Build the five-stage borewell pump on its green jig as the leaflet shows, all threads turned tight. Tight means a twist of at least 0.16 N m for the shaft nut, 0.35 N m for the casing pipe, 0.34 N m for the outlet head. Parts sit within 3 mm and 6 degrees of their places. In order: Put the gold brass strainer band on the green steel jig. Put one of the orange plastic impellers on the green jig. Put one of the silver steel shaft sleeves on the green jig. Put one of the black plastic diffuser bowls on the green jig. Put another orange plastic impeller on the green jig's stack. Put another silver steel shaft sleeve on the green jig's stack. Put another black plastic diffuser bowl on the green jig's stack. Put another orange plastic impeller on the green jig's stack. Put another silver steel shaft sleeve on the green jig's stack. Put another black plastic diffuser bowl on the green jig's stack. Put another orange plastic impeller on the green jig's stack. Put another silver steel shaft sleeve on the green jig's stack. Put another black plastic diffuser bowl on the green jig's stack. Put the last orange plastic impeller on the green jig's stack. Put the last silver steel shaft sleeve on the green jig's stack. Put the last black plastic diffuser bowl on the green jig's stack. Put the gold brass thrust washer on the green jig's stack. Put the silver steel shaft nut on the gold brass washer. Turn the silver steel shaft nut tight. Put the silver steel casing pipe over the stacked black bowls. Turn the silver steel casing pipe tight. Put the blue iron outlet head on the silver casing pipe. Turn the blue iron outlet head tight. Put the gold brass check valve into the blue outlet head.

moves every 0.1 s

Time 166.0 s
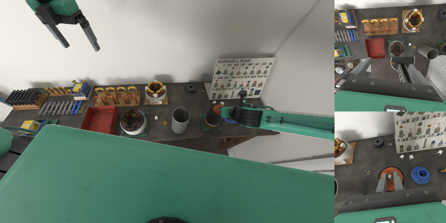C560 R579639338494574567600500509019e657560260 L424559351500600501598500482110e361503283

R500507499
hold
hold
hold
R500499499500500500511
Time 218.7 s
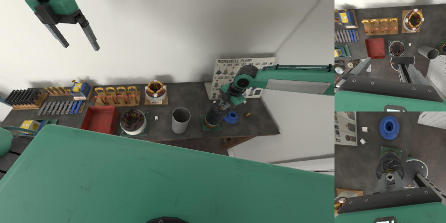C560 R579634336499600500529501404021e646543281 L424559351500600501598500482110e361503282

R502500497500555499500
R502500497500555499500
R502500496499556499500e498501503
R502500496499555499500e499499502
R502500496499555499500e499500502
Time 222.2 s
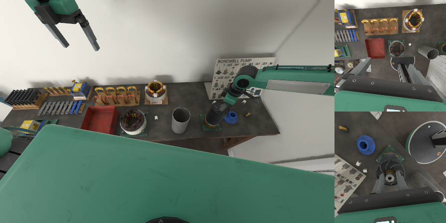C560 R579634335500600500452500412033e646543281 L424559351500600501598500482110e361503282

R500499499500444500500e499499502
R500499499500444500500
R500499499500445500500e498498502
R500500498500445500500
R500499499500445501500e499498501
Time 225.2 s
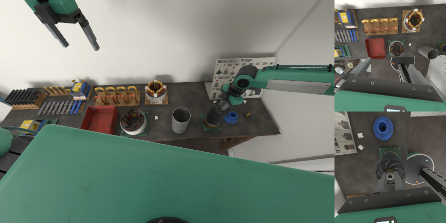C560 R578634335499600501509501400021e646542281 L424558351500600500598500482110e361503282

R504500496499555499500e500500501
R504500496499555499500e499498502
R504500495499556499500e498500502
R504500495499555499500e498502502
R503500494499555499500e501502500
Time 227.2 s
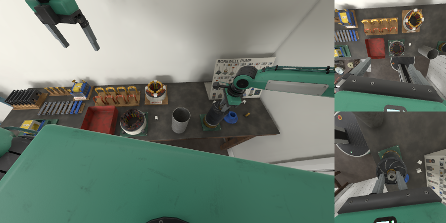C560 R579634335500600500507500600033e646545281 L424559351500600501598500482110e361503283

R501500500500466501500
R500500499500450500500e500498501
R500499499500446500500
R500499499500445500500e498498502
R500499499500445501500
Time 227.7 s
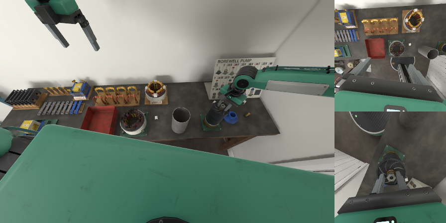C560 R579634335500600500426500567033e646544281 L424558351500600501598500482110e361503282

R500499499500444501500e498498502
R501499498500445500500
R501500498500445500500
R500500499499445500500e497499504
R500499499499444500500
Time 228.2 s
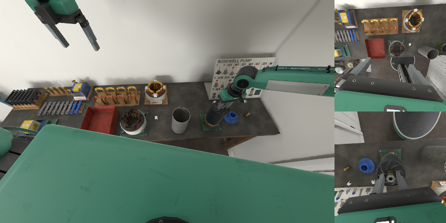C560 R579634335500600500404500473033e646544281 L424558351500600501598500482110e361503282

R500499499500445500500
R500500499500446501500e498499502
R500499499500445501500
R500498499500444500500
R501499498500445500500e499499501
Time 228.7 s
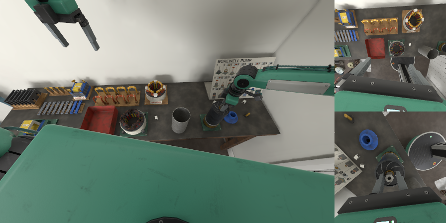C560 R579634335500600500462500408033e646543281 L424558351500600501598500482110e361503282

R500500499500445500500
R500499499500445501500e497498503
R500499499500444501500
R501499499500445500500
R501500499500444500500e499499502
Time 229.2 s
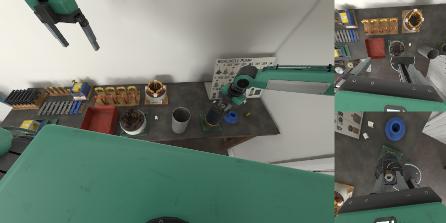C560 R579634335500600500566500424033e646542281 L424558351500600501598500482110e361503282

R500499499500444500500
R500499499500445501500
R500500499500445501500e499500501
R501499499500446500500
R500499499500445500500
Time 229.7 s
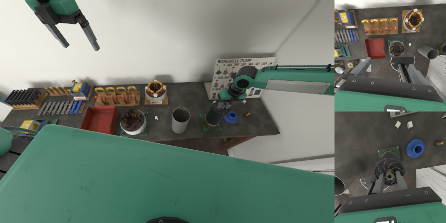C560 R579634335500600500599500514033e645542281 L424559351500600501598500482110e361503282

R500499499500456500500e500499501
R500499499500478500500
R500499499500494500500
hold
hold
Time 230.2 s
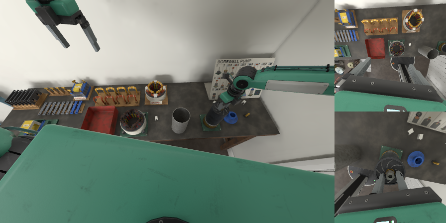C560 R579635335500600500590500543033e645542282 L424559351500600501598500482110e361504282

R500499499500501500478
hold
hold
R500499498
R500499498500512500500
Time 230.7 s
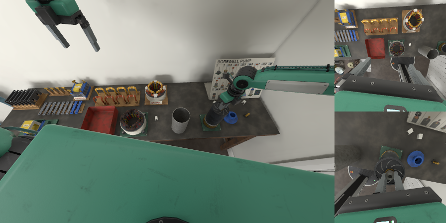C560 R579635335500600500591500541021e645542282 L424559351500600501598500482110e360504282

R500499498500533500500e500501500
R500499498501548500500
R500499498501554500500e500500500
R501499499501555500500
R501499498500556499500
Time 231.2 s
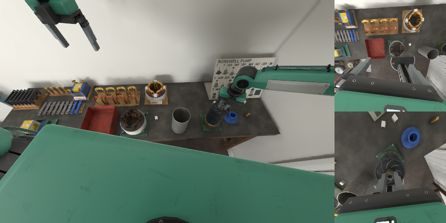C560 R578634335499600500589501455021e646542281 L424559351500600501598500482110e361503282

R502499498500555499500e500502501
R503499498500556499500
R503499498500555499500e498499502
R503499497500556499500
R504499497500556499500e499500501
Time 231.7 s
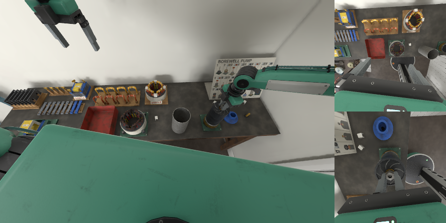C560 R578634335499600501509501400021e646543281 L424559351500600500598500482110e361503282

R504499496499555499500e498500502
R504499495499555499500e498500502
R504499495499555499500e499502501
R504499494499556499500e499502501
R504499494499555499500e501502500
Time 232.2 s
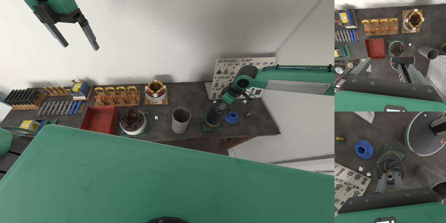C560 R578634336499600501421500439021e646543280 L424558351500600500598500482110e361503281

R503499493499555499500e500502501
R503499493499555499500e500501501
R502499493499556499500e500502501
R502499492498555500500e499502501
R501499492499555500500e499502501
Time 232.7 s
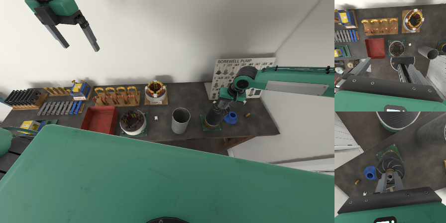C560 R579635336500600501406499535021e646544280 L424559351500600500598500482110e360503281

R500499492499554500500e498502502
R500499493499554500500e499501502
R499499493499555500500e499503502
R499499493499555500500e500503501
R499499494499554501500e499503501
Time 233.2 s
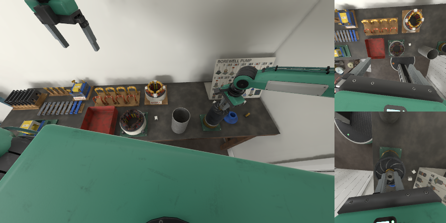C560 R579635335501600501479499598021e646545280 L424559351500600501598500482110e360504281

R499499494499543501512
R498499495499522501500
R499499497500506500500
hold
R501500500500488500500
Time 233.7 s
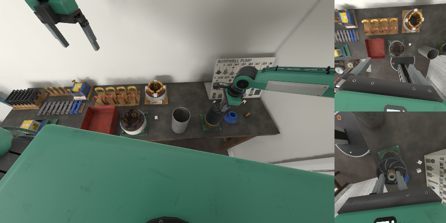C560 R579634335500600500507500600033e646545281 L424558351500600501598500482110e361503282

R500500500499466501500
R500499499499451501500e500498501
R500499498500446500500
R500499499501445500500e497497503
R500500499500444500500
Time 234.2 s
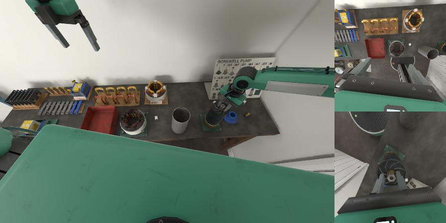C560 R579635335500600500433500575033e646545281 L424559351500600501598500482110e361503283

R501499499499444500500
R501499499499444501500e499499501
R501499499500445501500
R500499499500445500500e499498502
R500499498500445500500
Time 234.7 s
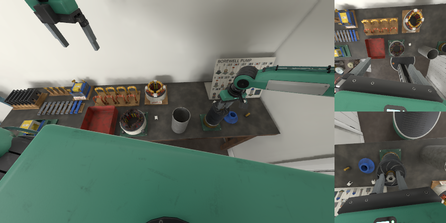C560 R579635335500600500404500473033e646544281 L424558351500600501598500482110e361504282

R500500499500445500500e499498502
R500500499500445500500
R500499499500444500500e498498502
R500499499499444500500
R500499499500444501500e498498502
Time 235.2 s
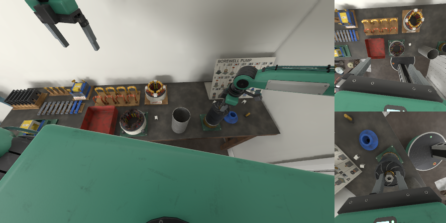C560 R579634335500600500472500404033e646543281 L424558351500600501598500482110e361503282

R500499499500445501500
R501499499500446500500
R501499499500444500500e498499502
R500499499500445500500
R500499499500444500500
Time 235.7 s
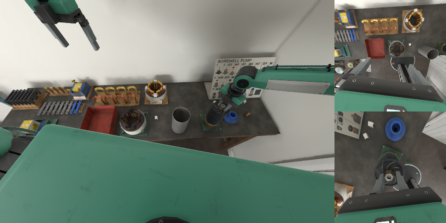C560 R579634335500600500565500424033e645542281 L424558351500600501598500482110e361503282

R500499498500445501500e498499502
R501500498500445501500
R500499499500445500500
R500499499500445500500e498500503
R500499499500444500500
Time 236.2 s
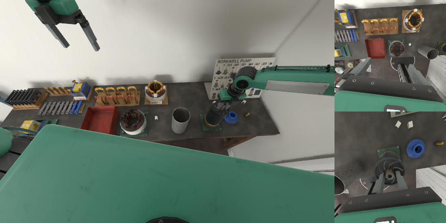C560 R579635335500600500599500515033e645543282 L424559351500600501598500482110e361504282

R500500499500457500500
R500500499500478500500
hold
hold
R501499499500501500478
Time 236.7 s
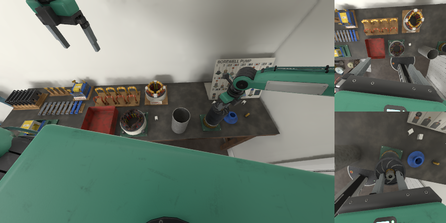C560 R579635335500600500590500543033e645543282 L424559351500600501598500482110e360504282

hold
hold
hold
R500499498500503500500
R500499498500522500500e499499501
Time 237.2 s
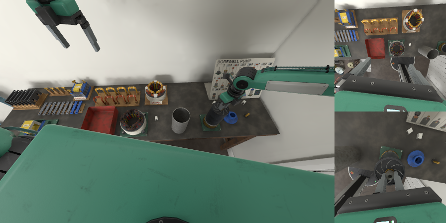C560 R579635335500600500593500538021e645543281 L424559351500600501598500482110e360504282

R500499498500542500500
R500499498500552500500e499500501
R501499499500555500500
R501499499500556500500e498500502
R502499499500555499500
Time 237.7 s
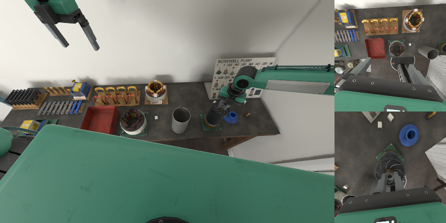C560 R578634335500600500584500446021e645542281 L424558351500600501598500482110e361503282

R502499498500555499500
R503499498500555499500e501501500
R503499498500555499500
R504499497500556499500e499500501
R504499496500556499500e498500501
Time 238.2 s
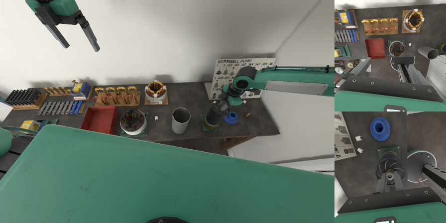C560 R578635335499600500500500400021e646543281 L424559351500600500598500482110e361503282

R504499496500555498500e498501502
R504499495499555499500e499502501
R504499494499555499500e500501501
R504499494499555499500e501502500
R504499493499555499500e499502501
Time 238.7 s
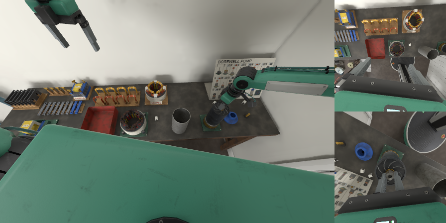C560 R578635336499600501416500446021e646544280 L424559351500600500598500482110e361503281

R503499493499556499500e498502502
R502499492499555499500e501502500
R502499492499555500500e501502500
R501499492498554500500e500501501
R501499492498547500500e499502501
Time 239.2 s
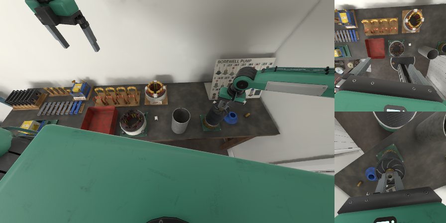C560 R579635336500600502409499541021e646544280 L424559350500600500598500482110e360503281

R500499492498538500500e498502502
R500499492498534500500e500502501
R499499492498534500500e501502501
R499499493499534501500e498502502
R499499493499533501500e499501501
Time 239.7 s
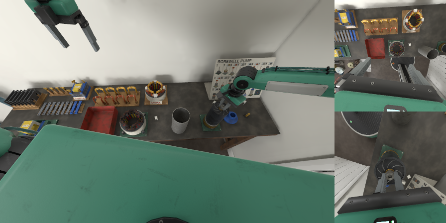C560 R579634336500600501450499587021e646544280 L424558351500600500598500482110e360503281

R499499493499532501500
R498499494499533501500
R498499494499533501500
R498499494499531501512e498501502
R498499495499519501500
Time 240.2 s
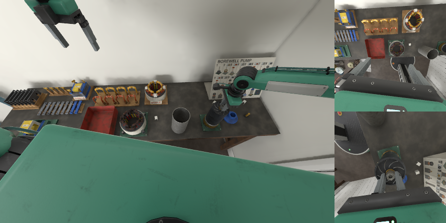C560 R579635335500600500506500600034e646545280 L424558351500600501598500482110e360503282

hold
R500499499500501500500
R501501500500497500500
R500500500500480500500
R500499499500463500500
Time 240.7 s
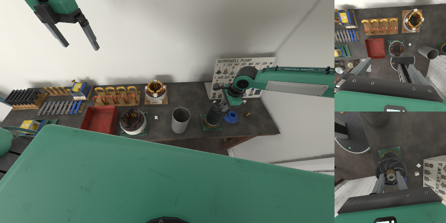C560 R579635335500600500490500599033e646545281 L424558351500600501598500482110e361503282

R500499498500454500500e500498501
R500499498499452501500
R500499499499452500500
R500500499500452500500e498499502
R500499499500452501500
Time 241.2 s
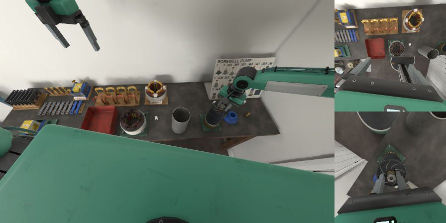C560 R579635335500600500417500556033e646544281 L424558351500600501598500482110e361503282

R500499499500453500500
R501499499500453500500e499498502
R501500499500452500500
R500499499500452500500
R500499499500456500500e498498502
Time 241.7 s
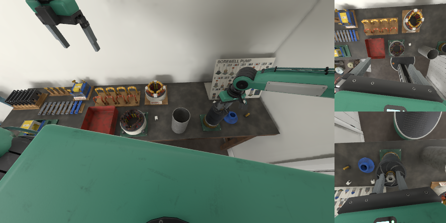C560 R579635335500600500402500481033e646545281 L424559351500600501598500482110e361504283

R500499499500472500500
R500499499500489500500
hold
hold
R500499500500501500478
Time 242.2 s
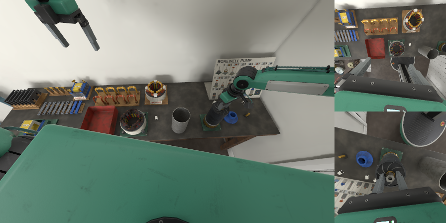C560 R579635335500600500410500457033e646543281 L424558351500600501598500482110e361503282

R499499501500503500500
R499500501500515500500
R498500500500527500500
R499500500500529500500
R499500500500524500500e499499502
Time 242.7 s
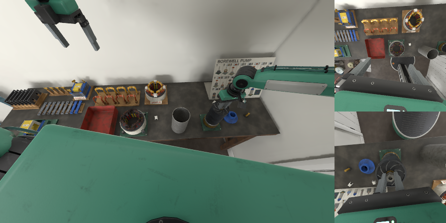C560 R578635336500600500401500489021e645544282 L424558351500600501598500482110e360503283

R499500500501522500500
R499500500501521500500
R500500500501521500500
R500500500501522500500
R500500500501522500500
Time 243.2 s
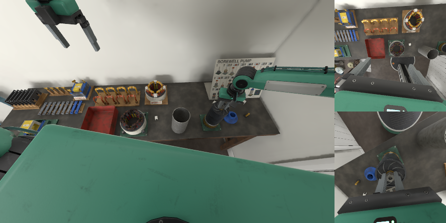C560 R578635335500600500404500528021e646545282 L424559351500600501598500482110e361503283

R500500500501521500500e498499502
R500500500501521500500
R500500500501521500500
R500500500500521499500
R501500500500521499500
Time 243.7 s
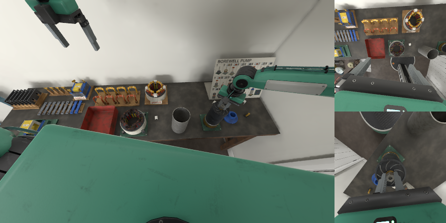C560 R578635336500600499420500561022e646545282 L424558351500600501598500482110e361503283

R501500500501521500500
R500499499500495500500
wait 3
R500499499500500500500
R500499499500501500500
R500499499500503500500
